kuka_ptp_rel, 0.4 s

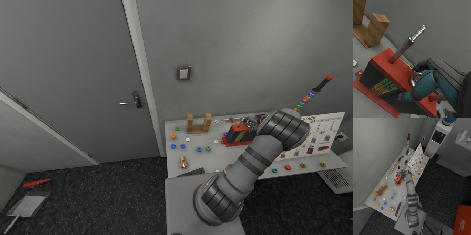R joints 54 36 -2 92 52 40 -92, 418 -359 177, 0 0 -100, 100 -2 0, 59, tips 13 4 104, 17 75 105, 3 75 105. Torso joints 580. Base. Camera 17 149 790, 66 -8 -75, -12 -99 0

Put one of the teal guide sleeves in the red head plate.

PTP_REL {A1 -0.28, A2 -1.33, A3 -0.58, A4 -0.56, A5 -1.30, A6 1.91, A7 1.33}
GRIP(58.8)
